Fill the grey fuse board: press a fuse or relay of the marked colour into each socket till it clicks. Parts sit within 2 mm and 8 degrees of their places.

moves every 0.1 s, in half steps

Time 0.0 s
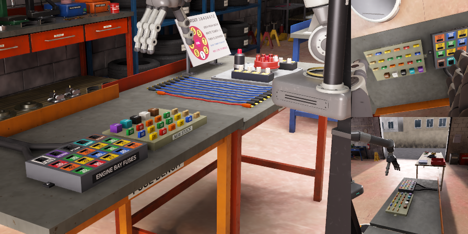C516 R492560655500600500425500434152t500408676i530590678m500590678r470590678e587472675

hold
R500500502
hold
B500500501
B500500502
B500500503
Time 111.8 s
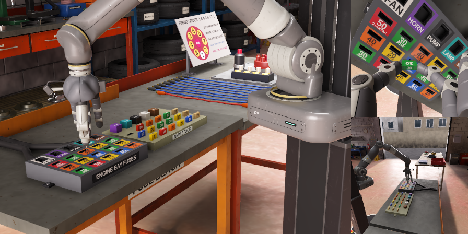C516 R435617606503600503497497600025t500474676i530603673m500523678r470600675e514497581

R494500424500532500500
R496500426500532500500
R497502428502532498500
R496508434500534498500
R496518452500534500500
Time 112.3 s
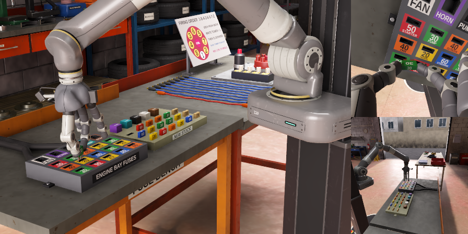C516 R433618586505600503529496596025t500474676i530603673m500523678r470600675e516502569

R498524474500532500500
R500520488500532498500
R500510498500530500500
R500504500500518500500
R500500502500506500500
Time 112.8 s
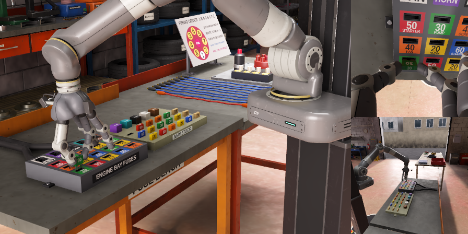C516 R433622582506600502554495584025t500474676i530603674m500523678r470600675e515506564

hold
R500500500
hold
R504502499
R504504499
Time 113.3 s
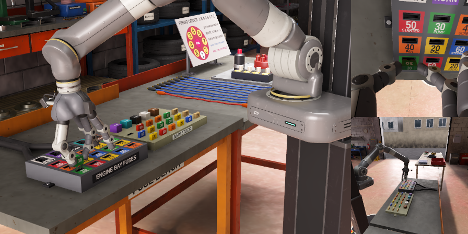C516 R434622582506600502554495584025t500474676i530603674m500523678r470600675e515506564

R502508500
R502512500
R500514500
R500514500
R500512500
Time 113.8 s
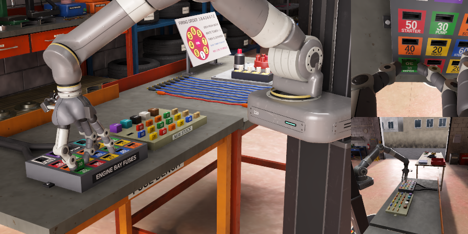C516 R434625582506600502554495584025t500475676i530603674m500523678r470600675e514508564

R500512500
hold
hold
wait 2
R500502500
R498504500
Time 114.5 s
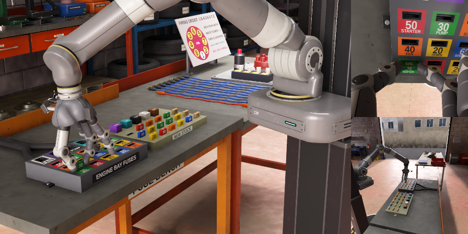C516 R434626582506600502554495584025t500475676i530603674m500523678r470600675e514508564

R498506500
hold
hold
R500504500t500505499i500503498m500492498
R500502500t500501500i500501500m500499500
Rt500498500m500501500
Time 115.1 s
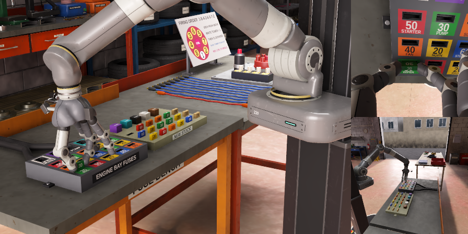C516 R433626582506600502554495584026t500474676i530602674m500523678r470600675e514508564

R500502500t500497500m500503500
R500500500t500496500m500503500
R500496500m500503500r500502499
R500492500500500502500t500499500i500506496r500507496
R500488500i500513491r500514491
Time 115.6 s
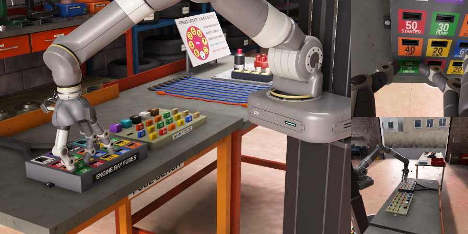C516 R433625582505600502554495584033t500470676i530604673m500527678r470601674e514508564

R502478500501500504500i500513491r500518488
R500470502i500512491r500517488
R500476502501500504500i500510492r500512491
R497488505i500508493r500506494
R498496502r500504496
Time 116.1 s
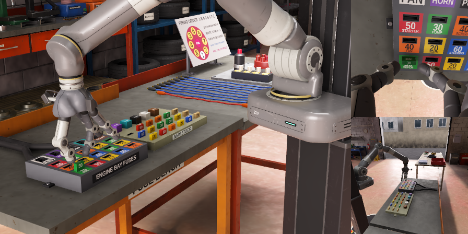C516 R433620582502600502554497584034t500470676i530622659m500528678r470622660e517504564

hold
Ri500504497
hold
Rt500505500i500503497m500495500
Rm500494500
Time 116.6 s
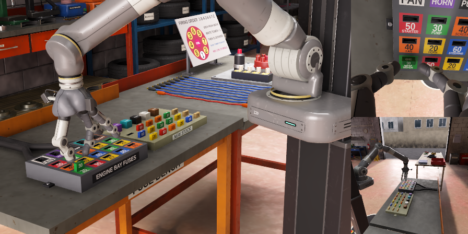C516 R433620582502600502554497584033t500471676i530624657m500527678r470624657e517504564

Rt500505500
Rt500505500m500494500
Rt500505500m500494500
Rt500505500m500494500
Rt500505500m500494500
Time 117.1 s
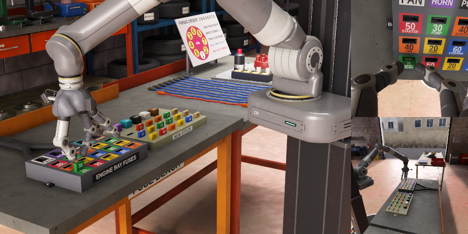C516 R433620582502600502554497584016t500478676i530624657m500518679r470624657e517504564

Rt500505500m500494500
Rt500505500m500494500
Rt500505500m500494500
Rt500505500m500494500
Rt500505500m500495499
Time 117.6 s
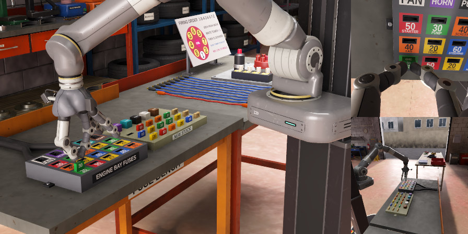C516 R433620582502600502554497584001t500485676i530624657m500510679r470624657e517504564

Rt500505500
R500502500t500501500
R500504500t500506497i500498502m500489495r500498502
R500510500t500503498i500493506m500494497r500493506
R500514500m500494498
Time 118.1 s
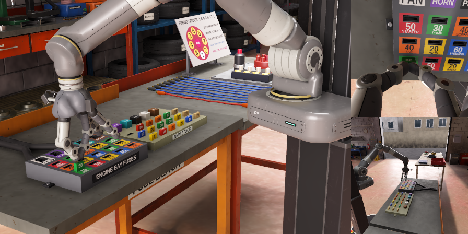C516 R433621582502600502554497584000t500488676i530623659m500507678r470622659e517505564

R500516500i500492506r500492506
R500518500i500493505r500492506
R500522500502500500500t500509496i500494504m500483492
R500526498t500517492i500493505m500471484r500493505
R502526498t500521490i500492505m500465479r500492505
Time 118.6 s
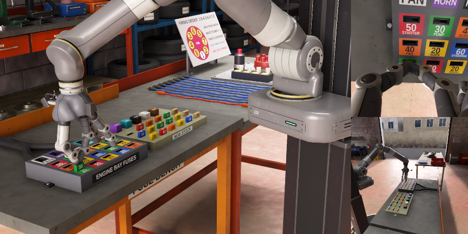C516 R433623582502600503554497584000t500490674i530612667m500507677r470612667e516506563

R502524498t500521490i500492505r500492505
R500526498i500492505r500492505
Ri500492505r500492504
Ri500492504
Rr500495502
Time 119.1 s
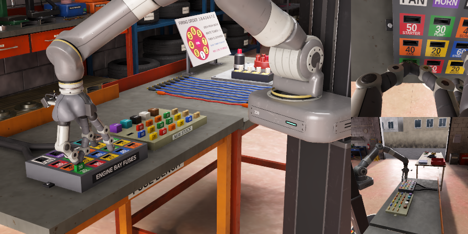C516 R433623582501600503554497584000t500490674i530600674m500507677r470599674e516506563

R502524500t500519490m500466480r500497502
R502520500t500512494i500506497m500476487r500505498
R502514500t500499499i500517490m500496496r500518489
R502510500t500489502i500525483m500511501r500519488
R500506500t500489502i500522485m500513501r500516489
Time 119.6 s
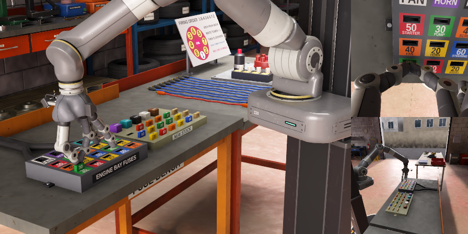C516 R433623582502600503554497584000t500489673i530615664m500510676r470614666e516506563

R500500498t500489503i500512491r500514490
R500496500t500488503i500506495m500508501
R503490506t500493502m500505501
R510484515500498500500t500498501m500502501
R521486531500484500500
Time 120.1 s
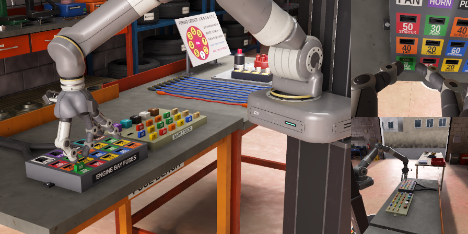C516 R434621585502600503552496585020t500477676i530625657m500521678r470624657e517504564

R530492550500470500500t500501500m500499500
R541494564500466500500
R548498575500464500500
R551500579502464500500
R551500579502464500500
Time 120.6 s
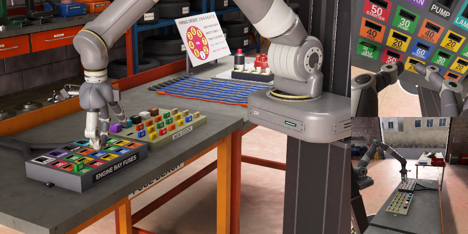C516 R447620604500600504520496598019t500478676i530625657m500520678r470624657e522493575

R551500579502464498500
R551500581500464498500
R551500581500464500500
R551498581502464500500
R551498577502464500500
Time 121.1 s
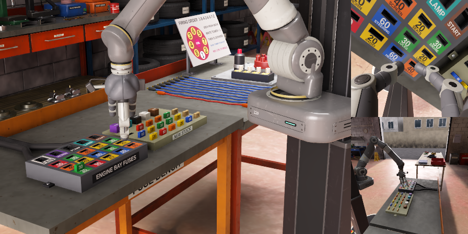C516 R461620627499600504484496599019t500478676i530625657m500520678r470624657e527484590

R551500579502466500500
R551500581502466500500
R551500581500464500500
R551500581500464500500
R551500579502464500500
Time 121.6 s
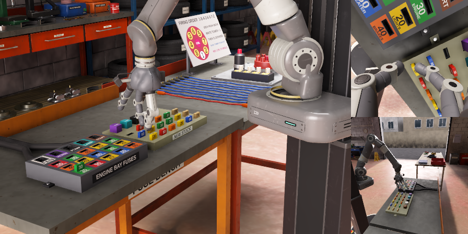C516 R475620649497600504451495587019t500478676i530625657m500520678r470624657e532479605

R551500579502464500500
R551500579502464500500
R551500581502464500500
R549502579500464500500
R546514574500464500500
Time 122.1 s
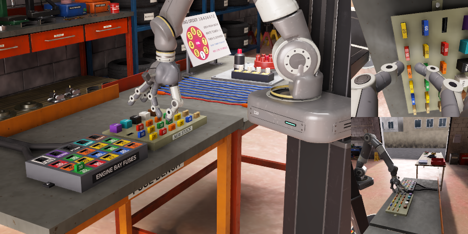C516 R490620671495600503424494565019t500478676i530625657m500520678r470624657e537477619

R540528562502466500500
R524540539502480500500
R511542517
R503532504
R502518500
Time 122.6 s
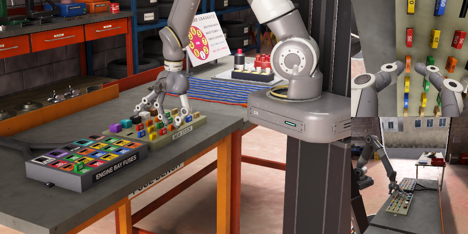C516 R494630678495600503416494555019t500478676i530625657m500520678r470624657e533481629

R500508500500500500500
hold
hold
hold
Rt500505500m500495500
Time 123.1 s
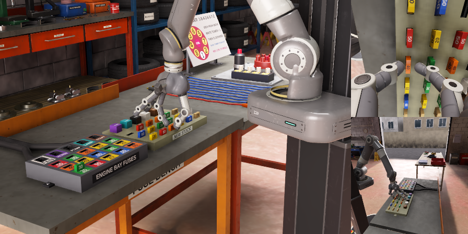C516 R494630678495600503416494554018t500478676i530625657m500520678r470624657e532482629

Rt500506500
R500502500m500495500
Rt500506500m500494500
Rt500506500m500494500
Rt500501500m500499500
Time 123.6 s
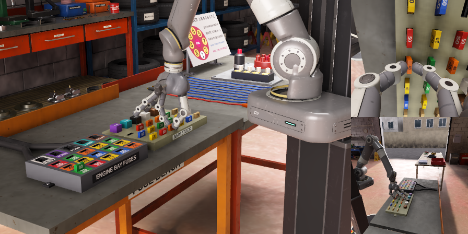C516 R494631679495600503416494555006t500485677i530625657m500514679r470624657e532482629

Rt500504498i500498502m500493497r500499501
Rt500508496i500494505m500486493r500493506
Rt500512494i500493506m500482491
R500496500i500492506r500492506
R500484500t500512495i500492506m500482492r500492506
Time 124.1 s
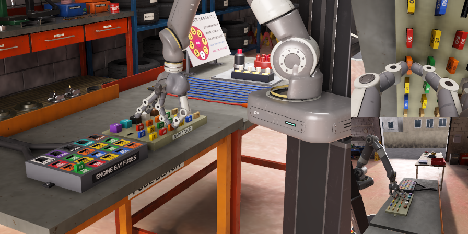C516 R494630678495600503416494554004t500486676i530617663m500513678r470616664e532482629

R500472500i500492506r500492506
R500460498i500492505r500492505
R495454493i500492505r500492505
R477460471i500492505r500492505
R459468448i500492505r500492505
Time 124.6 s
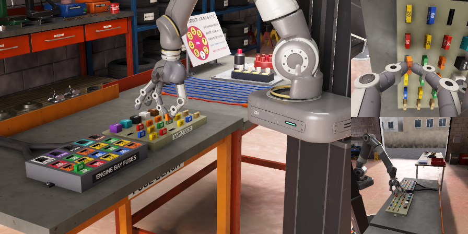C516 R491619674494600503416494555003t500486676i530606671m500513678r470605671e538477623

R444482430i500492505r500492505
R439494423i500491504r500494503
R439500421
R439502421i500495502r500498501
R439500421r500497501
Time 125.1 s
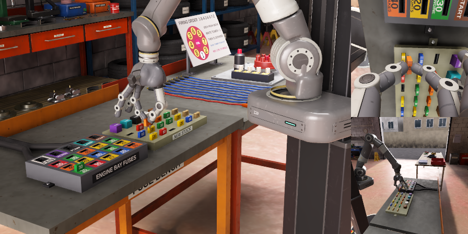C516 R474618652495600503416494555003t500486676i530595676m500513678r470598675e535478613

R437500421
R439500421
R438500419
R436500419
R437500421
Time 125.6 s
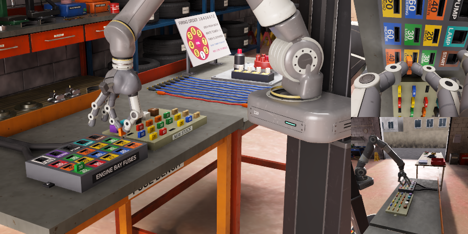C516 R456618630495600503416494555003t500486676i530595676m500513678r470595676e529481603

R437500421
R439500421
R439500421
R439500423
R439500423
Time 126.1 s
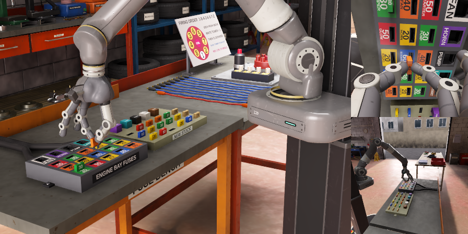C516 R439618608495600503416494555003t500486676i530595676m500513678r470595676e521488593

R439500421
R441500424
R447502432
R459512448
R474522466
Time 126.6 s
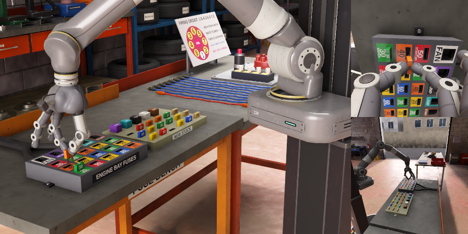C516 R425620590496600503416494555003t500486676i530595676m500513678r470595676e513498584

R488522486
R498514498
R500506502
hold
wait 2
R502502500t500515494i500502499m500478490r500502499
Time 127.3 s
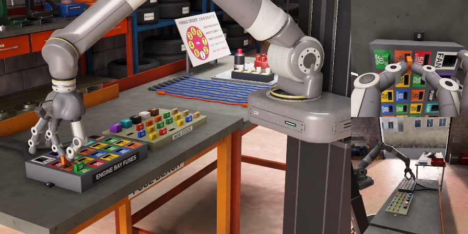C516 R424623589495600503416494554003t500486676i530595676m500513678r470595676e511500583

R502506498t500526487i500505498m500462478r500505498
R502508498t500535479i500504499m500450464r500503498
R504508497i500501500m500449463r500501500
R504510497t500534479i500497501r500498501
R504512497r500497501
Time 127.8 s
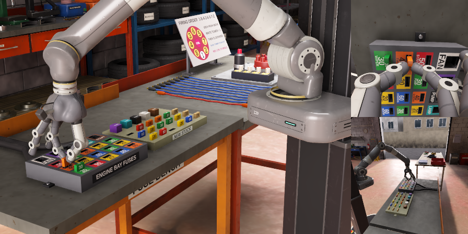C516 R424624588495600503416494555002t500487675i530597675m500512677r470598675e510501583

R504514497r500497501
R504516497
R504518497
R504520497
R504524497
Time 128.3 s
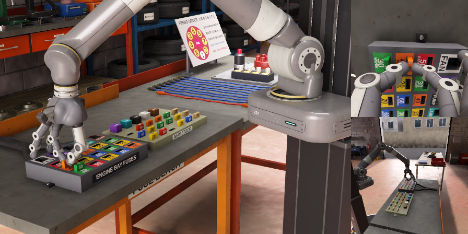C516 R425627588494600503416493555001t500488675i530595676m500512677r470595676e510501582

R504520497i500499501
R504522497
hold
hold
R504516497t500518491m500471485
R502512500t500499500m500499500
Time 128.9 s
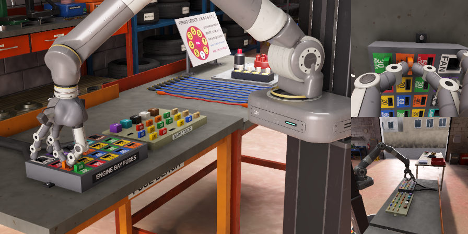C516 R425627588494600503416493554002t500487675i530595677m500513677r470595676e510501582

R502508500t500498500i500501500m500501500
R500506500t500498500m500502500
R498500502t500497500m500502500
R498496502t500497500
R500484502t500497500m500501500
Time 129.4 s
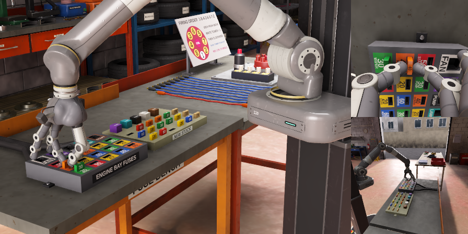C516 R425626588495600503416494555009t500483675i530596676m500516678r470595676e510502582

R503474506
R512470524i500505497r500505497
R522472547t500498500i500514492m500501500r500516492
R534484574t500498501i500517490r500517491
R541494591t500498501i500516490m500502500r500520487
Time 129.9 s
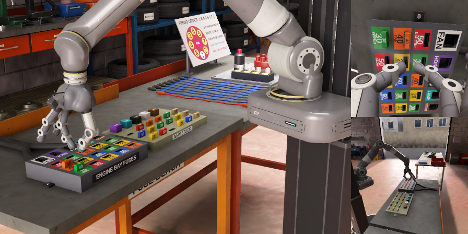C516 R431620601495600503416494554013t500481675i530609669m500517678r470610669e514495588

R543498594t500498501i500515489r500515489
R545500594i500512490r500512491
R546500596i500509492r500507494
R544500596r500503497
R543500594i500503498
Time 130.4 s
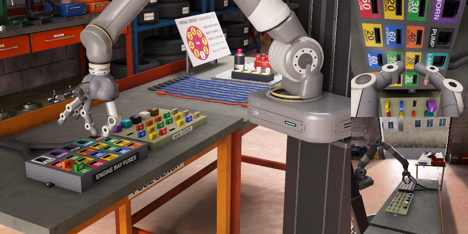C516 R443620628494600503416494554015t500480676i530623657m500519678r470623658e519488600

R543500594
R543500594
R544500596
R544500596
R546500596
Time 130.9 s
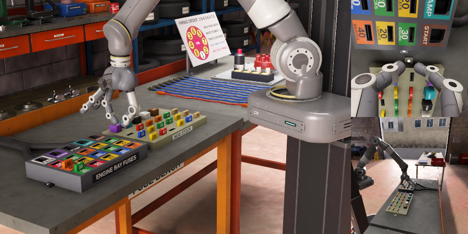C516 R455620655495600503416494554015t500480676i530625657m500519678r470624657e522486613

R545500594
R543502592
R540510589
R537522579
R524538551
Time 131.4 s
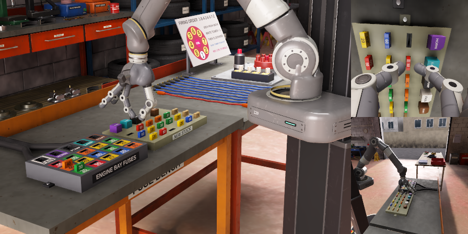C516 R467623679495600503416494554015t500480676i530625657m500519678r470624657e523487625

R510546523
R503536506
R500520500
hold
hold
